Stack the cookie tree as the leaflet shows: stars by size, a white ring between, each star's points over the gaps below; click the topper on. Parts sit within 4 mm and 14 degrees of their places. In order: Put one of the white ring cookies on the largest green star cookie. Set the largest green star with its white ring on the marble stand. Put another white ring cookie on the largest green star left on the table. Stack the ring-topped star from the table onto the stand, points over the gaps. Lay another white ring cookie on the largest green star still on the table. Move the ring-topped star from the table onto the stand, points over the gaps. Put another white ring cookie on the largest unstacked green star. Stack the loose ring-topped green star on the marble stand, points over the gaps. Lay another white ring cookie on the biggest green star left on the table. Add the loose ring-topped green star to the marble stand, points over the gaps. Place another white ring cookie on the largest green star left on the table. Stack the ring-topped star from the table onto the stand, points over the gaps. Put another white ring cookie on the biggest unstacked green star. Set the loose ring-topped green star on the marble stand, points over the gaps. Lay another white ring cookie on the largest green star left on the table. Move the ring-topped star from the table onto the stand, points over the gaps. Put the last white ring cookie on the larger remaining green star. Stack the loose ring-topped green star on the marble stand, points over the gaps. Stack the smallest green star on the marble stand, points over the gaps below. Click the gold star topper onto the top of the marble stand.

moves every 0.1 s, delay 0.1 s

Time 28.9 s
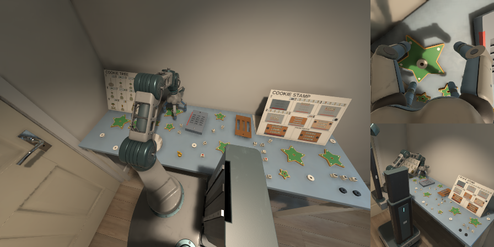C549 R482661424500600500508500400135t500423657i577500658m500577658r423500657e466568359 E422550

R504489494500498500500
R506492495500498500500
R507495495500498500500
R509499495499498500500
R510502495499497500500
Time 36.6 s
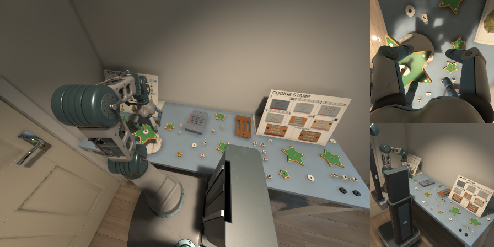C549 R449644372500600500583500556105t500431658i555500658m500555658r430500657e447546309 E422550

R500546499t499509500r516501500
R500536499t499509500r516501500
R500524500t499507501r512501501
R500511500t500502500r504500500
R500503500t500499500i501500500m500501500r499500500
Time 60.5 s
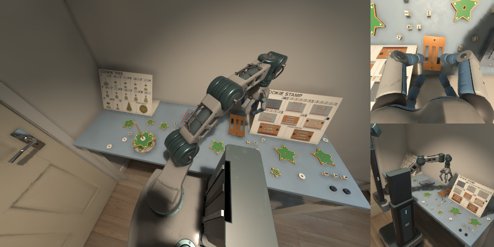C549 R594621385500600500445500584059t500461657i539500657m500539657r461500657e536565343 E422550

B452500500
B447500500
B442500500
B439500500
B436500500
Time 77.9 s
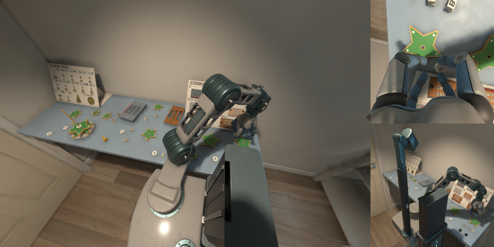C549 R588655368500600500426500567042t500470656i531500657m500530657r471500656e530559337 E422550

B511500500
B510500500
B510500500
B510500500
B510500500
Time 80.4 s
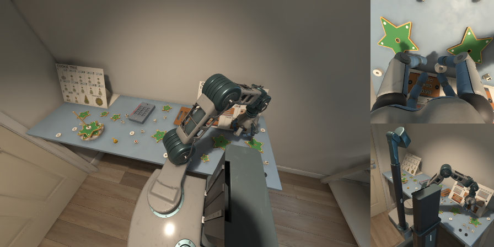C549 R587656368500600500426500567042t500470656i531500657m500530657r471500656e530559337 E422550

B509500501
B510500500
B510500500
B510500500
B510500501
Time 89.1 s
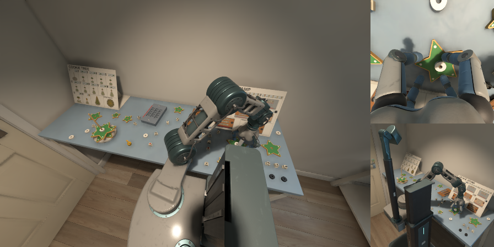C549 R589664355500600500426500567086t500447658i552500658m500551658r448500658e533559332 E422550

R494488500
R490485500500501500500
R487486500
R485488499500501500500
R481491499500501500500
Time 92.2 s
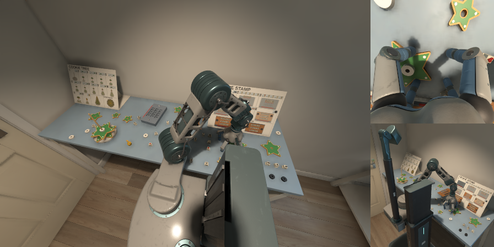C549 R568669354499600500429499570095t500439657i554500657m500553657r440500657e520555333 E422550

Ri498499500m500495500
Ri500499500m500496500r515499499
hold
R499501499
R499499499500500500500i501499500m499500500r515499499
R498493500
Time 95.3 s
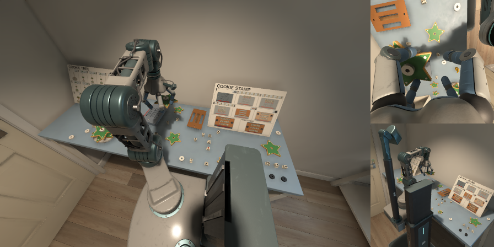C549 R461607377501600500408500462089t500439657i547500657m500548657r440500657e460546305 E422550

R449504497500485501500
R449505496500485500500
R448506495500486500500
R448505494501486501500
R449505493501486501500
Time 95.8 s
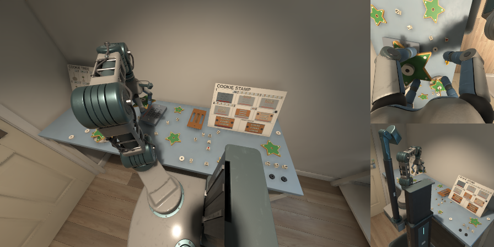C549 R433610375500600500422500438089t500439657i547500657m500548657r440500657e454546306 E422550

R449504492500486501500
R449504492500486500500
R449503491500486500500
R449502490500487501500
R449501490500488501500
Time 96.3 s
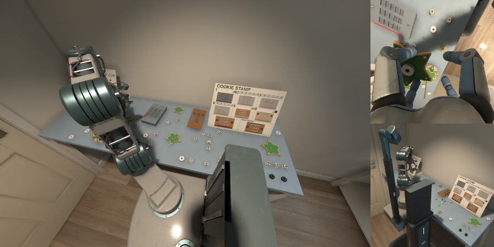C549 R408612370501600500439500421089t500439657i547500657m500548657r440500657e447546310 E422550

R449501489501488501500
R449502488501488501500
R451502488500489501500
R452504490500489501500
R460506492500492501500
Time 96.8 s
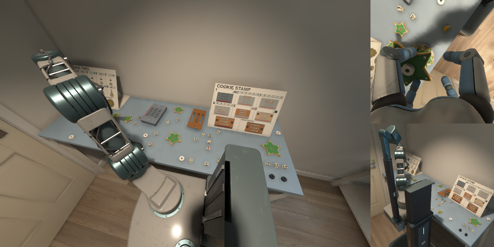C549 R380613364500600500458500409089t500439657i547500657m500548657r440500657e434548314 E422550

R472508493500495500500
R485507496
R494504499
hold
Rm500499500r515501499
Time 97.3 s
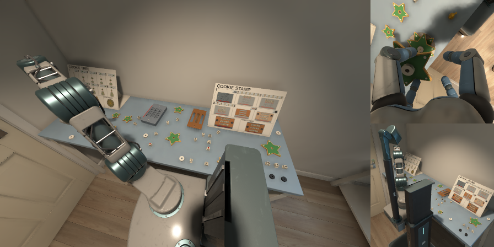C549 R369616361501600500464500407089t500439657i547500657m500548657r440500657e425551317 E422550

Rr515501499
R501501500500499501500r515501499
R502503499r515501499
R503504499r515501499
R502505500r515502499
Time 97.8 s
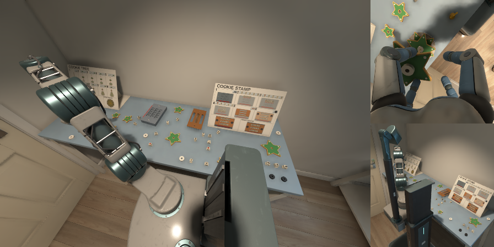C549 R370617361500600500465499406088t500439657i547500657m500547657r440500657e426550316 E422550

R501505500r515502499
R501505500r515502499
R500504499r515502499
R500504500r515502499
R500505500r515502499
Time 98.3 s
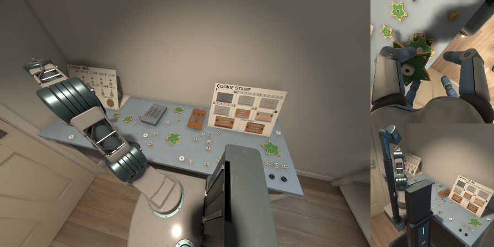C549 R370620361500600500465499406088t500439657i547500657m500547657r440500657e426550316 E422550

R500505500r515502499
R500507500r515502499
R499512500r515502499
R499521500501500500500r515502499
R500529500r515502499
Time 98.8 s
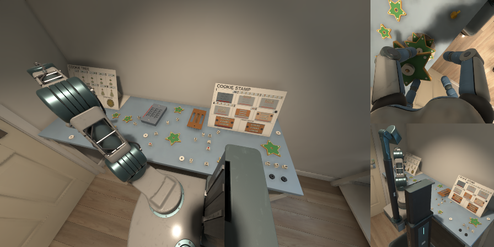C549 R370626361500600500464500407088t500439657i547500657m500547657r440500658e426551317 E422550

R500536500r515502499
R500542500r515502499
R500542500r515502499
R501539500r515502499e488507505
R501531500r515502499
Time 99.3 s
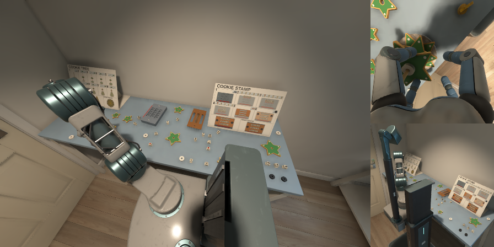C549 R370648361500600500465500406088t500439657i547500657m500547657r440500658e421553319 E422550

R500522500r515502499
R500513500t500504500r507501500
Rt500501500r500500499
Rt500498500i502500500m500502500r498500500
Rt500496500i505500500m500505500r496500500
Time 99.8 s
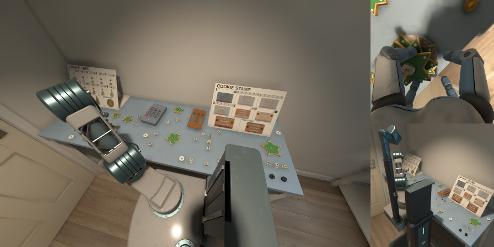C549 R370655361500600500464500407090t500438657i547500657m500547657r438500657e419555321 E422550

Rt500489500i517500500m500517500r491500500
Rt500489500i518500500m500519500r491500500
Rt500496500r496500500
Rt500503500i508500500m500508500r501500500
hold
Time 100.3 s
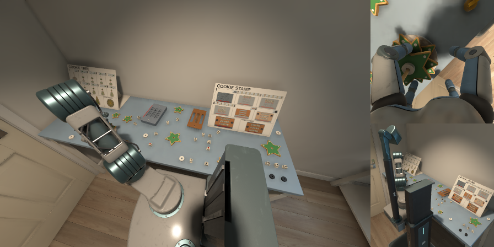C549 R370654361500600500464500407117t500430657i566500657m500566657r431500658e419555321 E422550

hold
hold
R504494495t500497500i504500500m500504500r497500500
R510488490500501500500
R520486489500507500500
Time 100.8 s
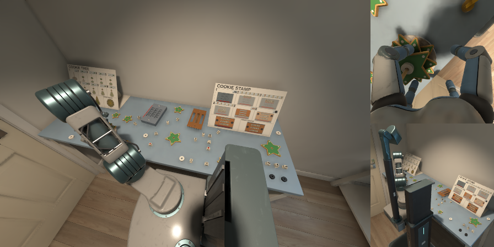C549 R371653360500600500464500407118t500431658i568500657m500568657r431500658e420554320 E422550

R529488492500513500500t500506500i493500500m500493500r506500500
R537491497499519500500t500512500i488500500m500487500r512500500
R544493502499525499500t500512500i488500500
R549495507500529499500t500512500i488500500m500488500r512500500
R551496510500531499500t500512500i488500500m500488500r512500500
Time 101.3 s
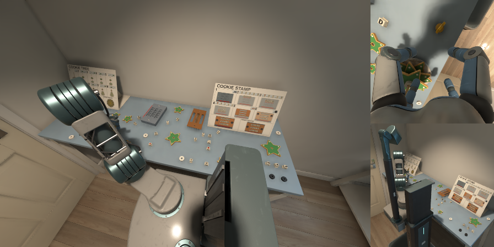C549 R393647358500600501431500428096t500442658i558500657m500558657r441500658e435547311 E422550

R551497511499532500500t500512500i488500500m500488500r512500500
R551498512499533500500t500512500i488500500m500488500r512500500
R551498512500534499500t500510500i488500500m500489500r512500500
R551498512500535499500t500503499i495500499m500495499r505500499
R551498512500536499500t500504500i496500500m500496500r504500500
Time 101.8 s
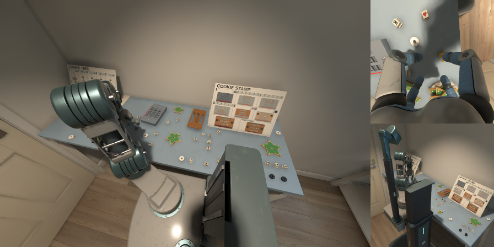C549 R421646365499600500401499484064t500458658i542500657m500542657r457500658e446546307 E422550

R552498512500537499500t500503499i497500499m500497499r504500499
R551498510499537499500t500506499i492500498m500492498r508500498
R550498510499537500500t500501500i498500500m500498500r502500500
R550499510500537500500t500503499i494500499m500495499r506500499
R550499509500537499500t500498501i502500501m500503501r498500501
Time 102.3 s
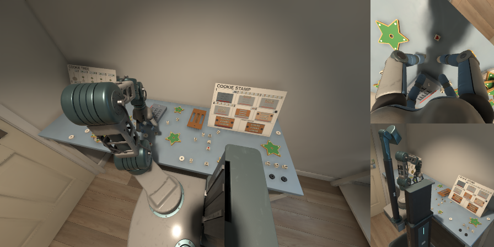C549 R449645371499600500415499552056t500462657i537500656m500537656r462500657e451546307 E422550

R549499508500537499500i502500501
R548499508500537499500m500503501
R548499507500537499500
R548499506500537499500
R549500504500537500500
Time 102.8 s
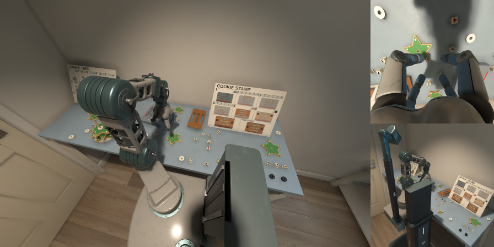C549 R473645375500600500463500593059t500461658i539500657m500539657r461500657e455546313 E422550

R549500503500537500500
R548500501500537499500
R548499501500537499500
R548500500500537499500
R549500499501537500500
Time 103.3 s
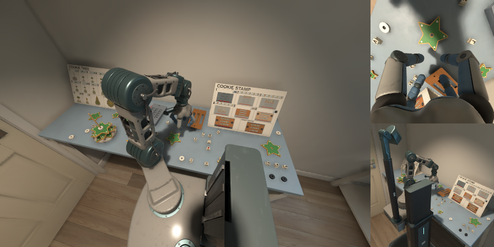C549 R502645376500600499539501592060t500461658i539500657m500539657r461500657e467546323 E422550

R549500498501537500500
R549500498500538499500
R549500498500538499500
R550500496500537499500
R551500495500537500500
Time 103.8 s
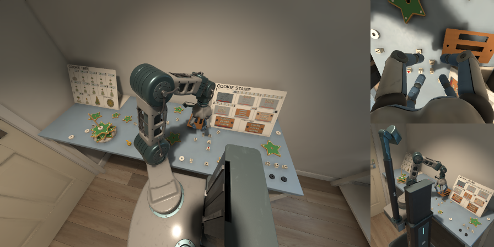C549 R529644375500600500590500544060t500461658i539500657m500539657r461500657e481548331 E422550

R551501495500537500500
R551501495500537499500
R551500494500537499500
R552500493501536499500
R552501492501535499500
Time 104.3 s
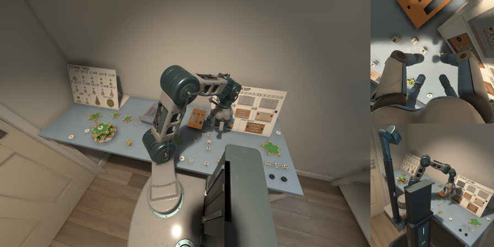C549 R555645372499600499598500481060t500461658i539500657m500539657r461500657e497552336 E422550

R552500492500535499500
R551500492500534499500
R552500491501532499500
R551500491501531499500
R549500491500530500500
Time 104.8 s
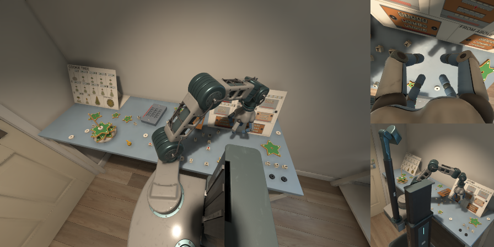C549 R586645368500600500563500422060t500461658i539500657m500539657r461500657e523561338 E422550

R546501491500527500500
R539501492500521499500
R529500494501516499500
R515500498501509499500
R505500499
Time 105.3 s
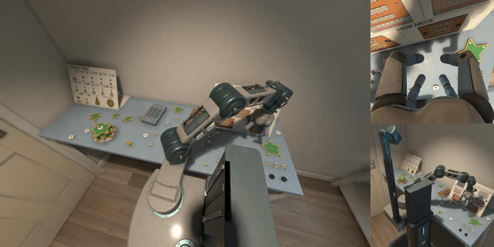C549 R604645364500600500531500405060t500461658i539500657m500539657r461500657e538569337 E422550

hold
hold
B499500500
B493500500
B481500500
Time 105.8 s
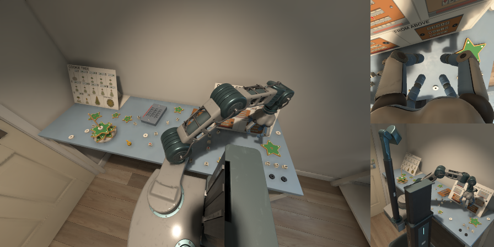C549 R605645364500600500531500405060t500461658i539500657m500539657r461500657e539568337 E422550

B468500500
B457500499
B449500499
B443500499
B440500500
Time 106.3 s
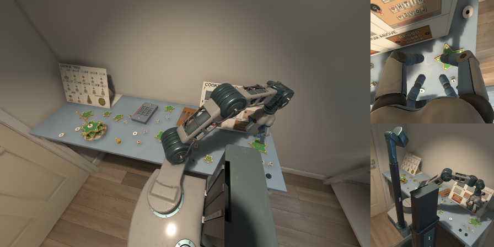C549 R604645364500600500531500405060t500461658i539500657m500539657r461500657e538568337 E422550

B441500500
B445500500
B451500500
B460500500
B471500500
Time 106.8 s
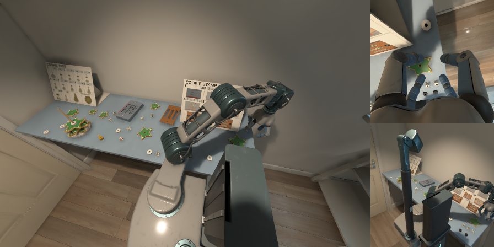C549 R604645364500600500531500405060t500461658i539500657m500539657r461500657e538568338 E422550

B484500500
hold
hold
hold
hold
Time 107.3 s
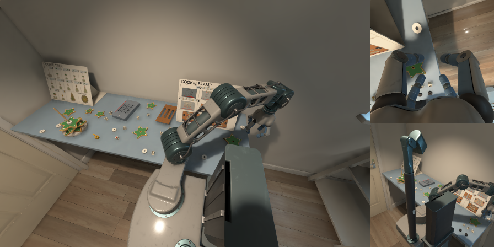C549 R604645364500600500531500405060t500461658i539500657m500539657r461500657e538568337 E422550

R500500500
R501502505
R506510516
R511521530
R513529540
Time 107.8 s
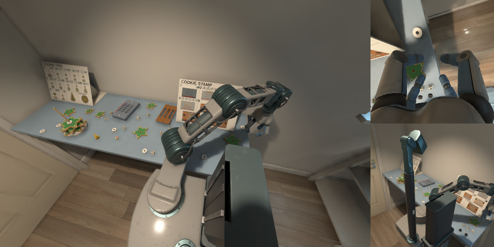C549 R607649371500600500531500405060t500461658i539500657m500539657r461500657e542573341 E422550

R510532543500501500500
R505529538
R502521526
R500510512
R500502503
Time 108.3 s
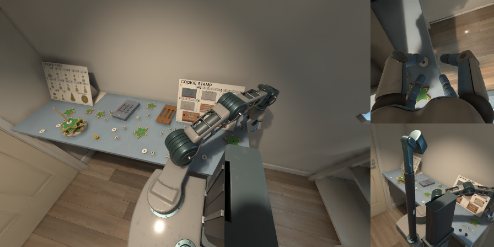C549 R609662387499600499531500405060t500461658i539500657m500539657r461500657e549586349 E422550

hold
hold
R500508499
R500516499
R500516499
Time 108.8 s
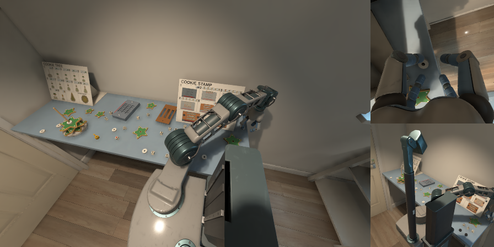C549 R609665387500600500531500405060t500461658i539500657m500539657r461500657e549587350 E422550

R500511499t500504500i497500500m500496500r504500500
R500507500t500503499i495500499m500496499r504500499
R500506500t500503500i497500500m500497500r503500500
R500504500t500503499i496500499m500497499r504500499
Rt500505499i493500498m500493498r507500498
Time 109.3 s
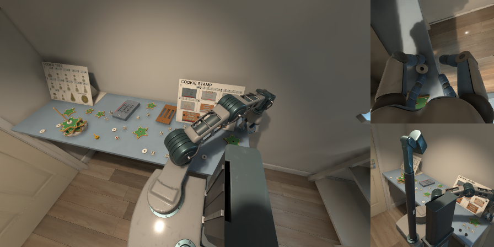C549 R609669387500600500531500405053t500464657i535500657m500536657r464500657e550589350 E422550

Ri493500498m500493498r508500498
Rt500505499i494500498
Ri496500499m500496499r504500499
hold
Rt500504499i498500500m500498500r503500499
hold
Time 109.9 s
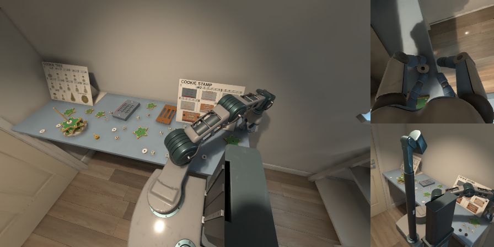C549 R609669387500600501531501405042t500467656i527500655m500528655r470500655e550589350 E422550

Rm500499500r504500499
Rt500504499i499500500m500499500
Rt500504500r503500500
R500500499t500503500i501500501m500500501r501500500
R500497499m500501501
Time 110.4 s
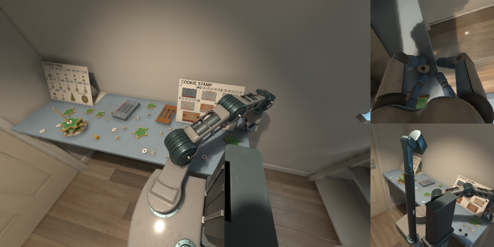C549 R609669387500600501531501405039t500468656i526500655m500527655r471500656e550589350 E422550

R500490499r502500500
R498481498
R492474491
R485471483
R477479473
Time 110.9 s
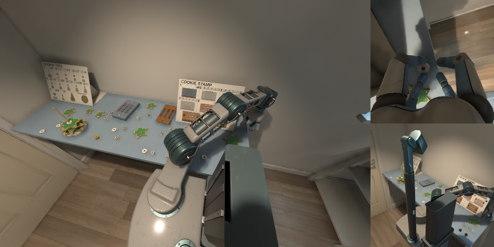C549 R607661384500600500531500405040t500469657i527500656m500528656r470500656e545581347 E422550

R471491465
R468498462
R467500462
R469504463t500502500
R473508467
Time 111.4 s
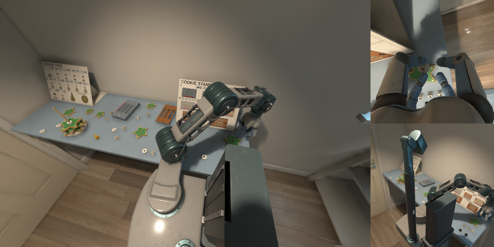C549 R591657366500600501531501405040t500469657i527500656m500528656r471500656e527565338 E422550

R482513479
R491516490
R497511497
R500504499
R500500500
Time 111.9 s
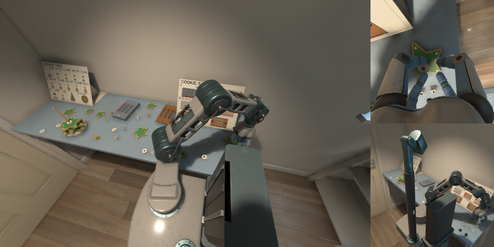C549 R585663357500600500531500405039t500469657i527500656m500528656r471500656e524564336 E422550

hold
R500501500
R500504500
R500508501
R500509501
R500507500
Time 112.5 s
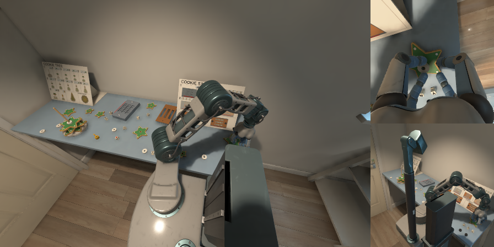C549 R585665358500600500531500405039t500469657i527500656m500528656r471500656e526565336 E422550

R500503500
R500501500t500502499
Rt500501500i502500501m500502501r499500500
Rt500497500i506500501m500506501r496500500
Rt500494501i509500502m500508502r493500501
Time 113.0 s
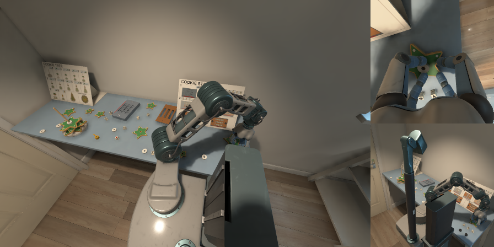C549 R585667358500600500531500405040t500469657i528500656m500528656r470500657e526566336 E422550

Ri508500501m500507501r494500501
Rm500505501
Rt500498500
hold
hold
hold
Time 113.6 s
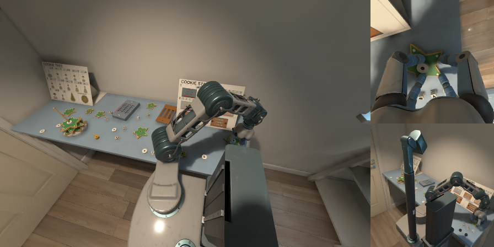C549 R585667358500600500531500405054t500463658i537500657m500536657r463500658e526566336 E422550

R500496500t500494500i506500500m500506500r494500500
R500492500t500482500i518500500m500518500r482500500
R501489499t500472500i528500500m500529500r472500500
R502488499i524500500m500524500r476500500
R504485499500499500500
R505483498500498500500
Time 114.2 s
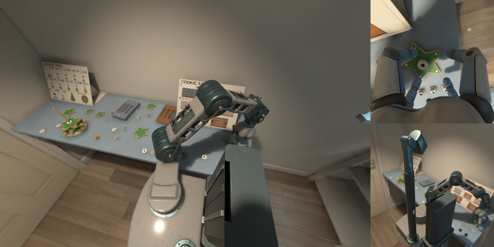C549 R585662358500600500531500405107t500436658i562500658m500562658r438500658e525564336 E422550

R508486497500498500500
R510492496500498500500
R513500495500498500500
R513504494500498500500
R510507495
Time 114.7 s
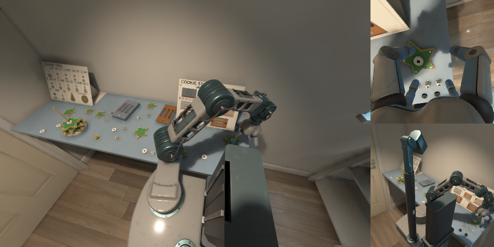C549 R591657355500600500534500406112t500434658i566500658m500565658r435500658e528564334 E422550

R506509498500499500500
R503510499
R501510499
hold
hold
